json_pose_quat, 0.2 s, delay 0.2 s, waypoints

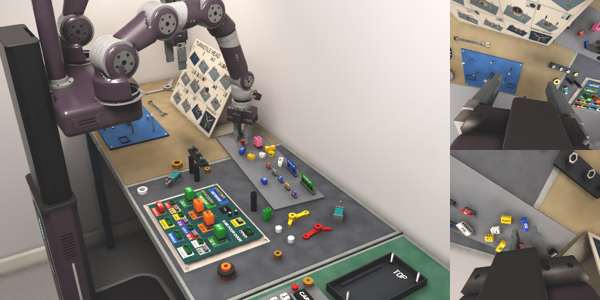R 492 -132 65, 0 0 -100, -54 84 0, 27. L 388 147 289, 0 0 -100, 0 -100 0, 94. Base. Camera -301 -1407 846, 43 76 -48, 86 -51 -3
{"right": {"position": [0.492, -0.132, 0.065], "rotation": [0.000, -0.280, 0.960, 0.001], "gripper": 0.027}, "left": {"position": [0.388, 0.147, 0.289], "rotation": [0.000, -1.000, 0.000, 0.001], "gripper": 0.094}, "base": [0.000, 0.000, 0.000]}

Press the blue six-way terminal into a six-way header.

{"right": {"position": [0.491, -0.134, 0.031], "rotation": [0.002, -0.280, 0.960, 0.001]}, "left": {"position": [0.388, 0.148, 0.289], "rotation": [0.000, -1.000, 0.000, 0.000]}, "base": [0.000, 0.001, 0.000]}
